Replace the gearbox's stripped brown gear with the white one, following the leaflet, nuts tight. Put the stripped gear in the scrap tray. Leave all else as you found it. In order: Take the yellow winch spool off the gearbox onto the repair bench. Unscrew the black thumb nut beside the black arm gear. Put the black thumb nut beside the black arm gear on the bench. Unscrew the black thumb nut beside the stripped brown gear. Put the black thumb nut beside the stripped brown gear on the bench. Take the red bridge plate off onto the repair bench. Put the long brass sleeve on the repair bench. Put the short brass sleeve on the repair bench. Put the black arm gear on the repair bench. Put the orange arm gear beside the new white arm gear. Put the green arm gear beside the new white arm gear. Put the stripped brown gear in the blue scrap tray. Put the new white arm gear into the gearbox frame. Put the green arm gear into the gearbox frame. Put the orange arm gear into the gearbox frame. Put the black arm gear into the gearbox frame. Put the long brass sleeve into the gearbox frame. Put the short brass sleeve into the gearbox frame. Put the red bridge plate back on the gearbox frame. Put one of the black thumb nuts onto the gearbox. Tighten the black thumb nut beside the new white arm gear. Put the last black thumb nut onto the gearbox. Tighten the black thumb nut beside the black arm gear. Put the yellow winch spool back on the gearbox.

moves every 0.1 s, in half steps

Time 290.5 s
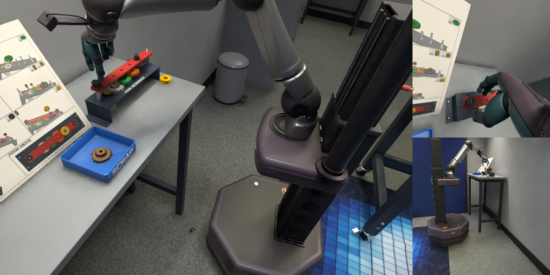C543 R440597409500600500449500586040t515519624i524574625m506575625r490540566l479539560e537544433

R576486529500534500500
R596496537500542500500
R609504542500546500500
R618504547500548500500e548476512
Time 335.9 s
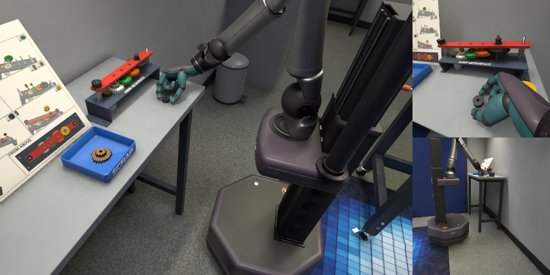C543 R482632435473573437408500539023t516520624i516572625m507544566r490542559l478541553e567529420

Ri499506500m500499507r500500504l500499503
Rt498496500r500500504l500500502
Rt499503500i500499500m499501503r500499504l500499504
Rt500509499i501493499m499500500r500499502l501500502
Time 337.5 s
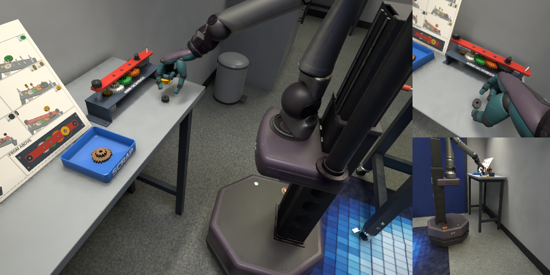C543 R484621433489594468404498528023t515520624i515573625m506543574r490540566l479539559e590526420

R506484491546486486500
R506486491546488486500
R506488491542490487500
R505490493531492492500
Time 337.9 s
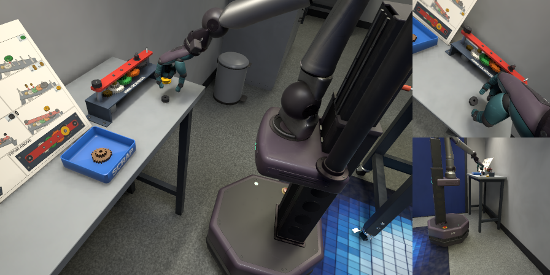C543 R484619433498600492402500520023t515520624i515573625m506543574r490540566l479539559e594526421

R503494495518496496500
hold
R506500499
hold
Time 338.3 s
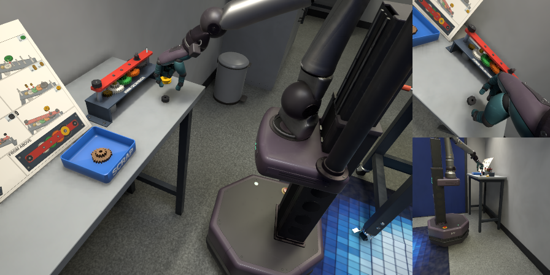C543 R484618433500600500402500518023t515520624i515573625m506543574r490540566l479539559e594526421

hold
Rt500499501i500502501m500500501
Rt500492501i501510502m499500510
Rt500485502i503517502m498514535
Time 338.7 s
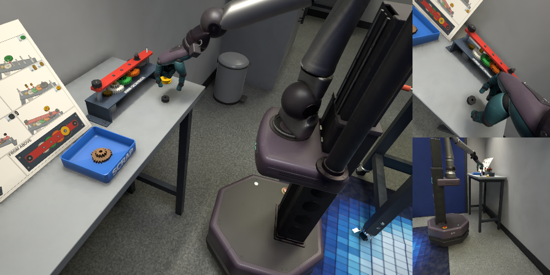C543 R484618433500600500402500518030t515516625i516580627m506543580r490540566l479539559e595526421

Rt500475500i506524500m498537547
Rt501479499m499558539
Rt501484497i506513497m502551517
Rt500491498i504507498
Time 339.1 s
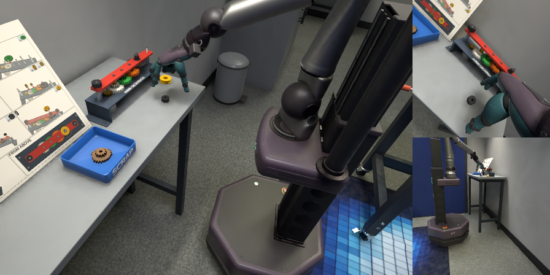C543 R484618433500600500402500518093t515492624i522600626m505600626r490540566l479539559e595526421

Rm502511499
hold
Ri500502499
Rt500512501i500488501m500488500
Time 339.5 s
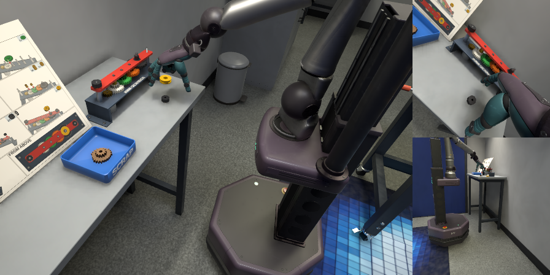C543 R484618433500600500402500518096t515488623i524604625m507606626r490540566l479539559e595526421

Rt500516502i500487501
Rt500515501m500489500
Rt500511500i500491499m500489500
Rt500510500i500489500m500488500
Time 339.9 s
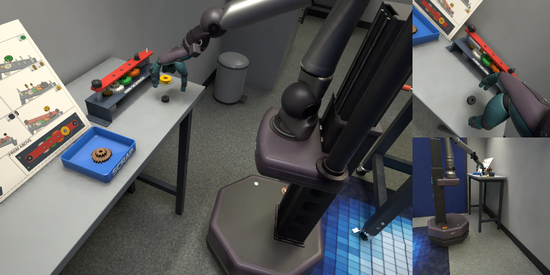C543 R484618433500600500402500518068t515506625i524589625m507590626r490540566l479539559e595526421

Rt500513500i500489500m500488500
Rt500512500i500488500m500488500
Rt500510500i500488500m500488500
Rt500499500i500499500m500498500
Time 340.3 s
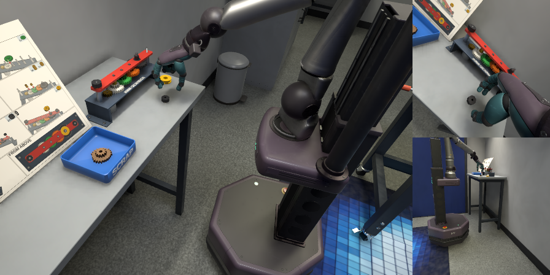C543 R484618433500600500402500518039t515520625i524574626m506574626r490540566l479539559e595526421

Rt500504499i500497499m500497499r500500499l500500499
Rt500499500i500499500r500500501l501500500
Rt500505499i500495499m500495499r500500499
Rt500503500i500497500m500497500r500500501l500500501
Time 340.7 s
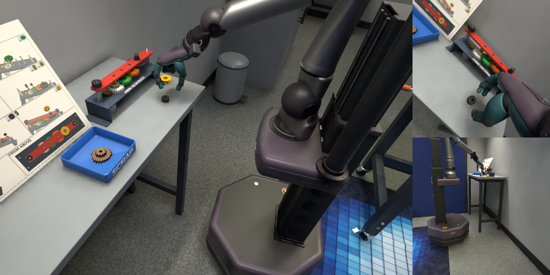C543 R484618433500600500402500518036t515521624i524572625m506572625r490540566l479539559e595526421

Rt500504500i500499500m500499500r499500500
Rt500501501i500500501m500499501r500500501
Rt500503500i500499500m500498500r500500499l500500499
Rt500499500i500499500m500499500r501500500l501500500
Rr500499500
Rt500499500r500500501
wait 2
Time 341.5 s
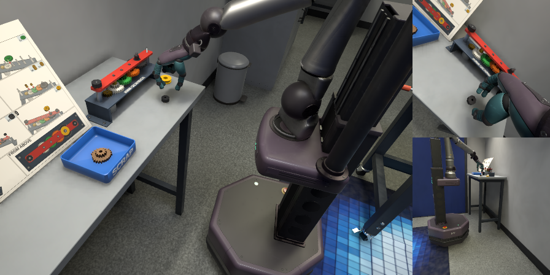C543 R484618433500600500402500518033t515523624i524570625m506570625r490540566l479539560e595526421

R492514502500494500500
R481524506500490500500
R481524506500490500500
hold
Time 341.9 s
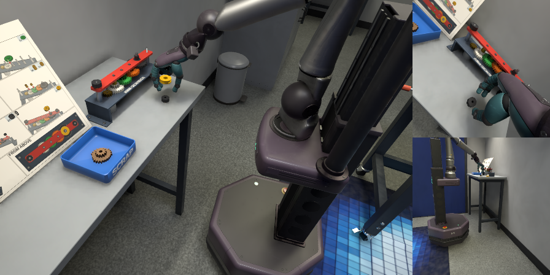C543 R482621434500600500401500514032t515523624i524570625m506571625r490540567l479539560e590526420

R500504500
hold
hold
hold
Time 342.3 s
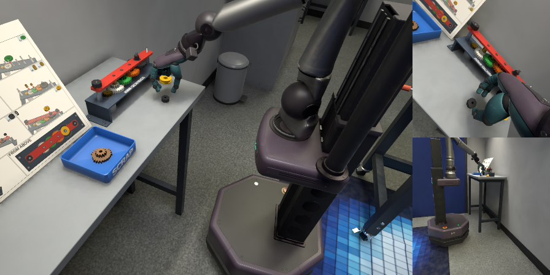C543 R481622434500600500401500513032t515523624i524570625m506571625r490540567l479539560e589526419

R502524498
R501546496502500500500
R501554496
R504546497
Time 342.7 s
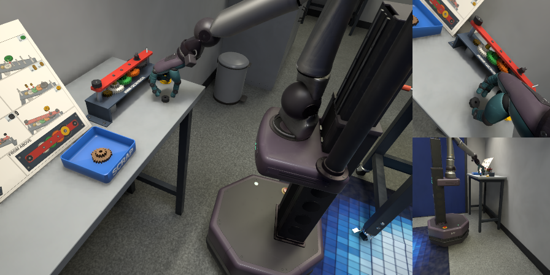C543 R481628434500600500401500513032t515523624i524570625m506571625r490540567l479539560e584526418

R504528499
hold
hold
R504500497
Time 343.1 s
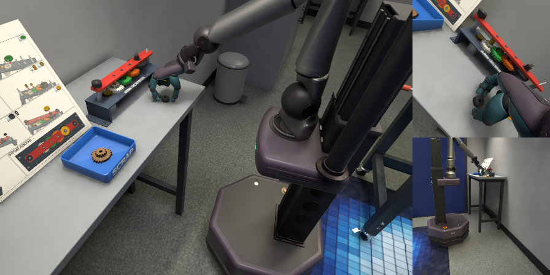C543 R481631434500600500401500513032t515523624i524570625m506571625r490540567l479539560e582526418

hold
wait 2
Rt500505500i500495500m500496500
hold
Rt500505500i500495500m500496500
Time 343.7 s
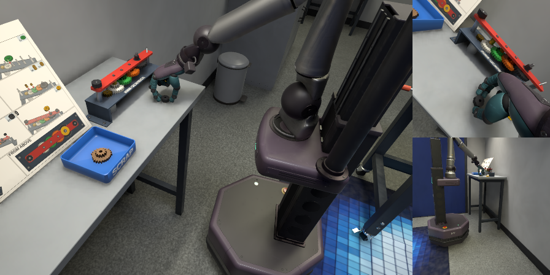C543 R481631434500600500401500513025t515527624i524566625m506567625r490540567l479539560e582526418

Rt500505500i500495500m500495500
Rt500505500i500495500
Ri500495500m500495500
Rt500503499i499499500m500499500r500500499
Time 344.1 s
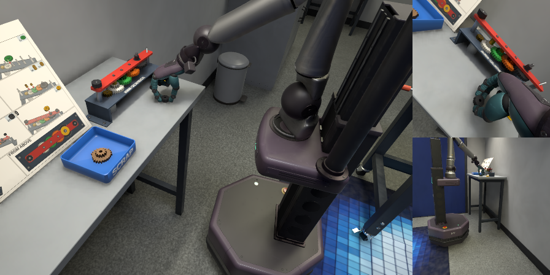C543 R481631434500600500401500513019t515529625i524563626m507564626r490540567l479539560e582526418

Rt501508497i499497498m500497498r500500498l500501498
Rt501514496i499495498m499495498r500500497l500500497
Rt501515495i499493497m499494497r500500497
R504494497t501514496i499493498r500500497l501500497
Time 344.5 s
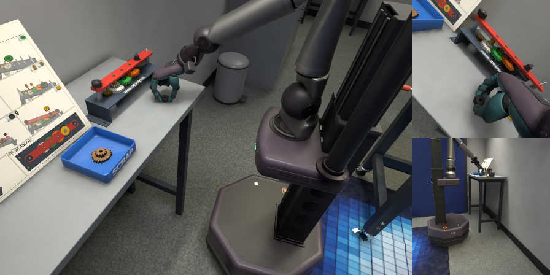C543 R481631434500600500401500513017t515531624i524563625m506564625r490540563l479539557e582526418

R504474497m500493497r500500497
R504450497i499493498r500500497l501501498
R504418499r500500497l500500498
R501396504
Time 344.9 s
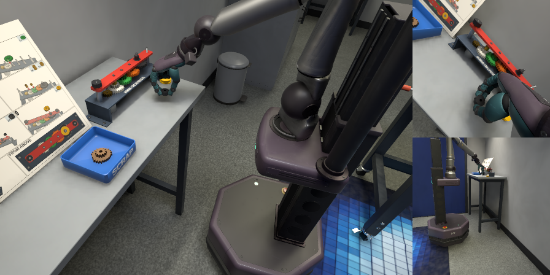C543 R481623434500600500401500513017t515531624i524562625m506564625r491540560l479540554e586526419

R497382513r500500497l500500498
R491380524500500500500
R481392539500492500500
R472410553500480500500r499501499l500501499
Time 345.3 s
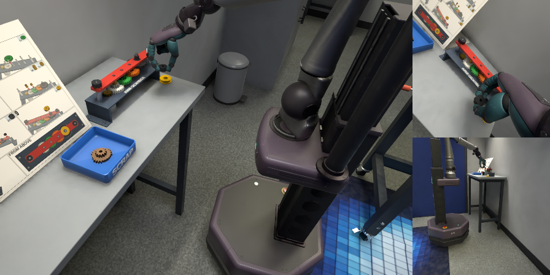C543 R478604439500600501401500511017t515531624i524562625m506564625r491540558l479540552e593526421

R461438569500470500500
R454460583500462500500
R448480593500458500500r500501499l500501499
R447492597500456502500
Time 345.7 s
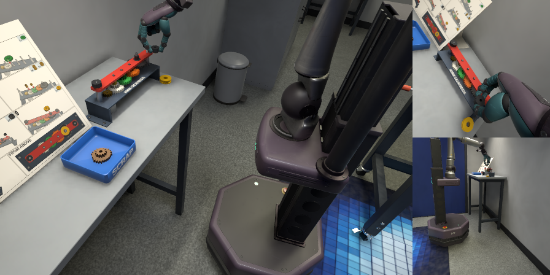C543 R470597452501600501400501490017t515531624i524562625m506564625r490541557l478541551e581526418

R450500592500460502500e342530519
R458506580498466502500r500502499
R470512559
R481518539
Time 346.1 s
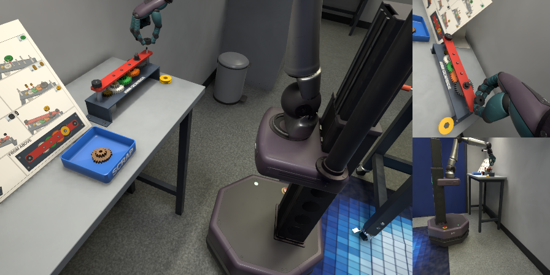C543 R463598465500600500404500473017t515531624i524562625m506564625r490543556l478541551e563530421

R492516520
hold
hold
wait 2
R504502497502500500500
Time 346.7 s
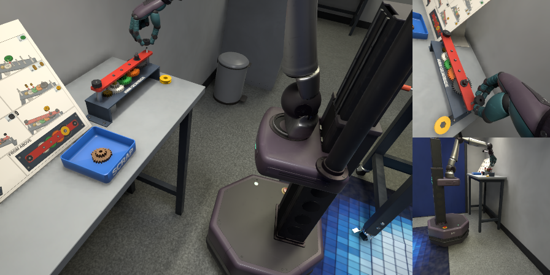C543 R462600466500600500404500472017t515531624i524562625m506564625r490543556l478541551e559531423

hold
R504506497
R504512497
R504516499
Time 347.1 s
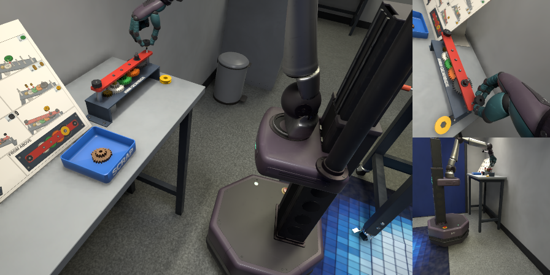C543 R462600466500600501404500472017t515531624i524562625m506564625r490543556l478541551e560531422

R504518499
hold
hold
hold
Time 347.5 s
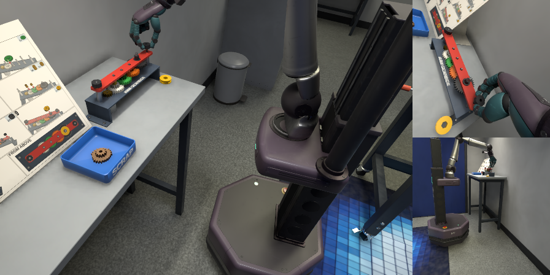C543 R462603466500600501404500472017t515531624i524562625m506564625r490543556l478541551e559531423

hold
R502510500
R502518500500506500500
R502518500500540500500
R504510499500578500500
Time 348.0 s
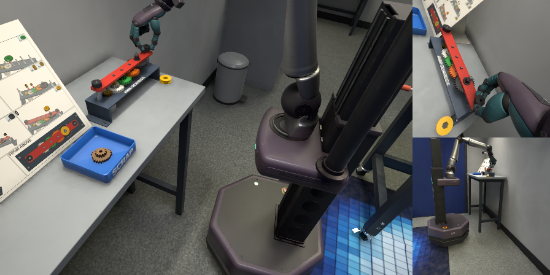C543 R462605466501600501402501478017t515531624i524562625m506563625r490543556l478541551e560531422

R504502499500604500500
R504502499502612500500e486508425
R504502499502600502500
R504500499502566502500
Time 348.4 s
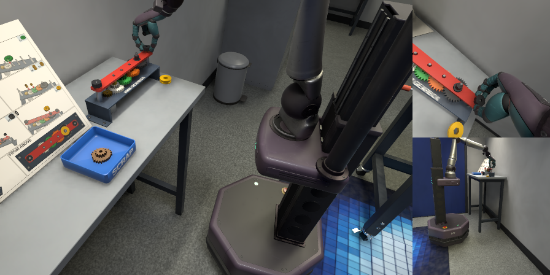C543 R462605466501600500407501536016t515531624i524562625m506564624r490543556l478541551e564530412

R504500499502534502500
hold
hold
hold
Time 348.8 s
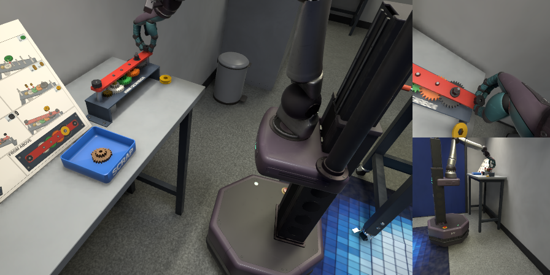C543 R462605466501600500413500549016t515531624i524562625m506564625r490543556l478541551e564530408

Rt501511497i499495499m500494498
Rt500505499i499498500m500497499
Rt500499500i500501500m500501500
Rt500497500i500503500m500503500
Rt500496500i500505500m500505500
Rt500494500i500507500m500507500r500498504l500500502
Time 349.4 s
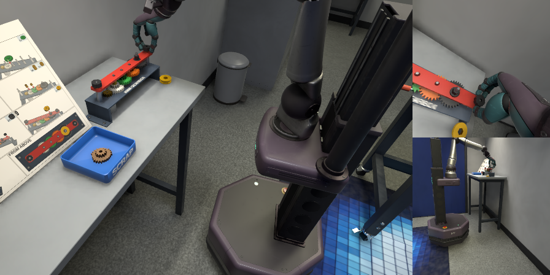C543 R462605466501600500413501550024t514527624i524566625m506568625r490543556l478541551e563530408

Ri500506500m500504500r500499504l500499503
Rr500498507l501498506
hold
Rr500500504l500500503
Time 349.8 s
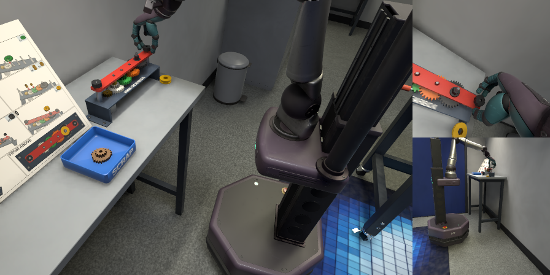C543 R462605466501600500413501550032t514523624i524571625m506571625r490541563l479539557e563530408

R504498499r500500502l500500502
R500496502500490502500r500500502l500500502
R496494503500476502500
R480494494500476502500r500499502
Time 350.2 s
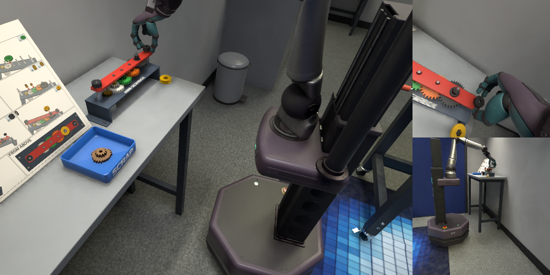C543 R461605466500600500410500543032t514523624i524571625m506571625r490541565l479540559e564530410

R461496481
R447498489
R444500514t501502500m500500501
R463500540t501506500
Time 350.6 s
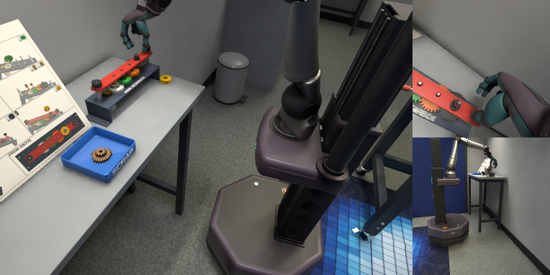C543 R453604465500600501408500539038t517518625i524571625m506571625r490540566l479540559e557532410

R495500562t499507499
R533500552t497507499
R561500530t495502499
R563500489t496499500
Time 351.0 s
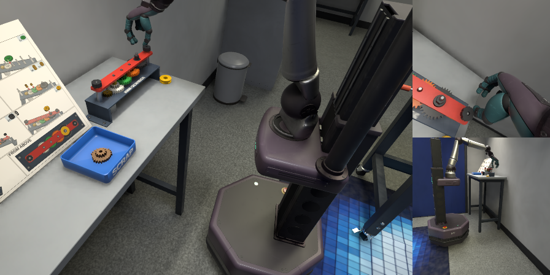C543 R457604473500600500408500539028t515527624i524571625m506571626r490540566l479540559e556532414

R546502456t498496501
R509500443t500496501
R474500446t502496501e454520475
R449502472t505498500
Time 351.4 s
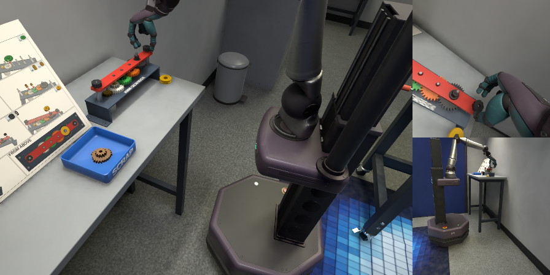C543 R458604465500600500408500539038t510517625i524571625m506571626r490540566l479540559e562530412

R442502504t507503500
R461500539t506508499
R495500562t502510499
R532500555t499508499
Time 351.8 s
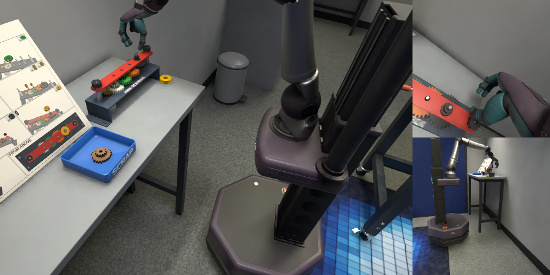C543 R452604470500600500408500539030t521526624i524571625m506571626r490540566l479540559e554533412

R559500531t496503500
R562502491t494498500
R548502457t495493501
R510502441t498491502
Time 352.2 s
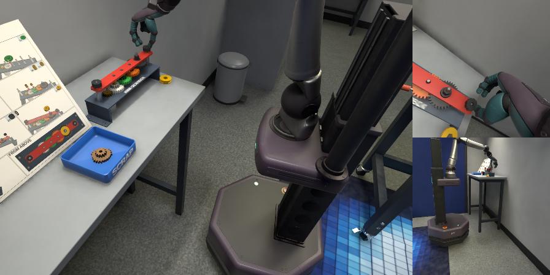C543 R460604470500600501408499539027t511528623i524571625m506571626r490540566l479540559e561530413

R474502444t501490502
R449502470t505494501
R442502504t507500500
R461502539t506506500
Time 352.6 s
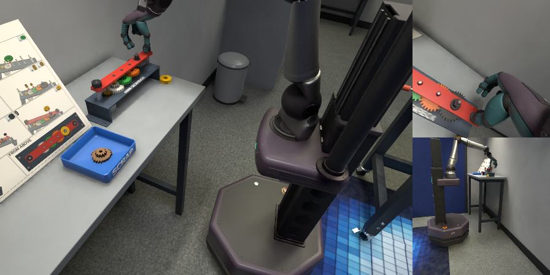C543 R453605465500600500408500539042t517514625i524571625m506571626r490540566l479540559e558532411

R494500560t502510499
R532500555t499510499e470510521
R560500533t493506499e500498510
R562502495t491499500
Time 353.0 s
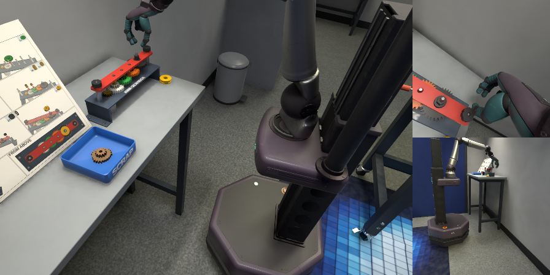C543 R456604473500600500408500539024t518532623i524571625m506571626r490540566l479540559e556532414

R548502457t493494501
R510502441t497491502
R476502444t500491502
R451502471t505494502
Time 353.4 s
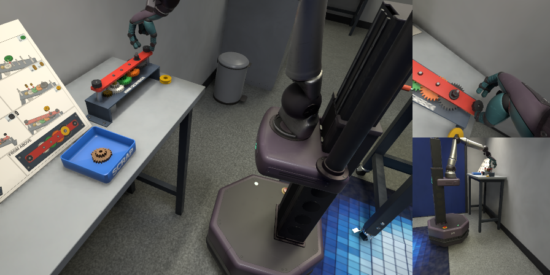C543 R458605466500600501408500539039t507517624i524571625m506571626r490540566l479540559e562530412

R442502504t508500501
R461502539t508507500
R492502561t503511499
R532500555t499511498
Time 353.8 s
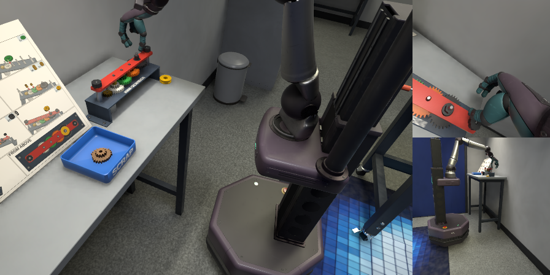C543 R452605470500600500408500539032t523523625i524571625m506571626r490540566l479540559e554533412

R560500533t493507499
R562502493t491500500
R549502459t493494501
R529502453t497491502
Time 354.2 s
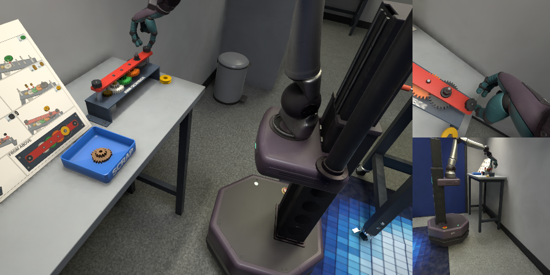C543 R460605470500600501408500539026t510530623i524571625m506571626r490540566l479540559e561530414

Rt500490502
Rt504493501
R503500495t503497500
Rt503500500
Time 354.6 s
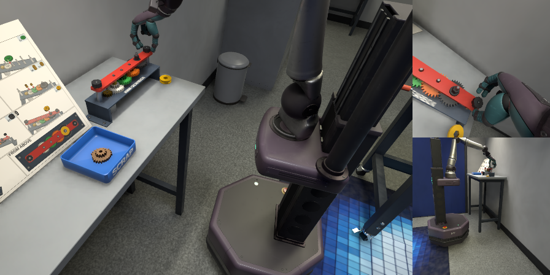C543 R461605467500600501408500539034t514521624i524571625m506571626r490540566l479540559e564529413

hold
Rt501502500
hold
R504500497
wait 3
R483498485
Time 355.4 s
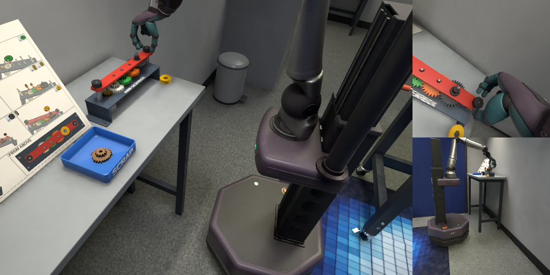C543 R461605466500600501408500539033t515523624i524571625m506571626r490540566l479540559e564529413

R461500478
R445500491e412534490
R444502518e404538502
R471500549t500504500e420532517
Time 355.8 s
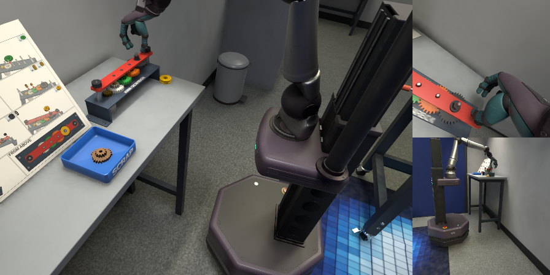C543 R452605466500600501408500539034t517521625i524571625m506571626r490540566l479540559e557532411

R505500562t499504500e444522526
R541500549t498502500
R564500521t495499500
R561500481
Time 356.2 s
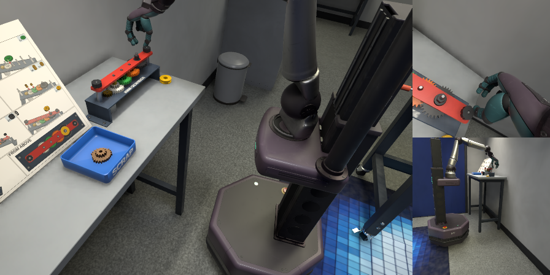C543 R457605473500600500408500539028t514528624i524571625m506571626r490540566l479540559e557532414

R543500450t498494500
R502500440t500495500
R467500450t503495500
R440500478t505498500
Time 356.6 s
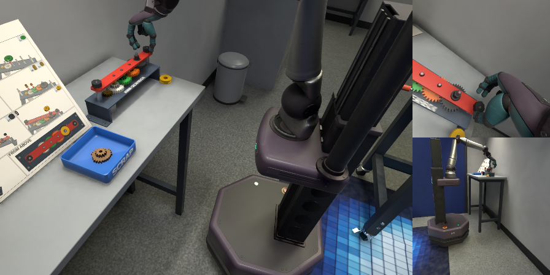C543 R457605465500600500408500539039t511516624i524571625m506571626r490540566l479540559e562530412

R433500512t506503500
R460502551t504507500
R503502573t501506500
R551500557t500503500
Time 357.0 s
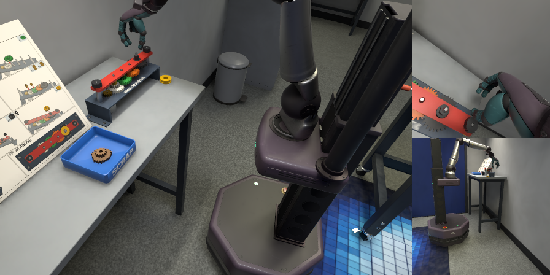C543 R451605472500600501408500539033t516522624i524571625m506571626r490540566l479540559e553534413

R579498524498496502500t499501500
R570500475500484500500
R547504443500466500500
R523506444500438500500e497500523
